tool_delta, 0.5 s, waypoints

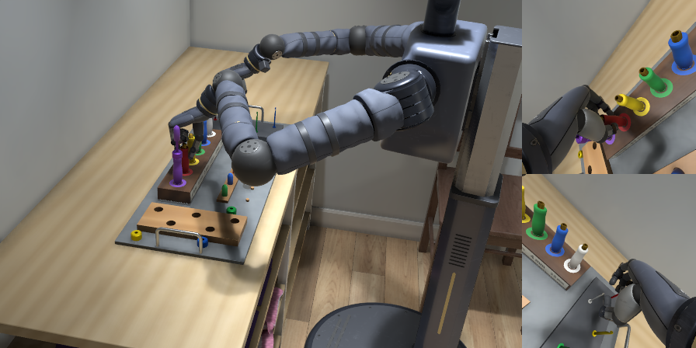R -69 750 1718, -13 99 0, -99 -13 -1, 12, tips 17 28 106, 17 66 108, 6 44 74, -10 40 66, -21 39 59. L -160 752 1405, -6 98 -20, 95 0 -30, 7, tips 15 -30 124, 16 -59 125, 7 -45 62, -10 -43 56, -22 -42 50. Base. Camera 854, 2 50 87, 100 -5 0

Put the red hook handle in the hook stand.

R500502501500500500501t500499501i500501500m500500500l500500500 L490502472498500500505t500504500i499496501m500500500r500500500l500500500 B500500500
